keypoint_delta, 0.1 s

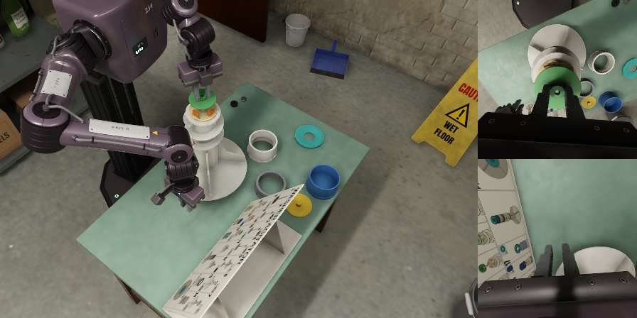R -130 1042 569, 0 100 0, -78 0 62, 15. L -86 823 807, 0 100 0, 89 0 45, 23. Base. Camera 1915, 2 82 58, 100 -2 0

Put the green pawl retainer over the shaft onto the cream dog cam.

L499504501493500497508500504 B500500500
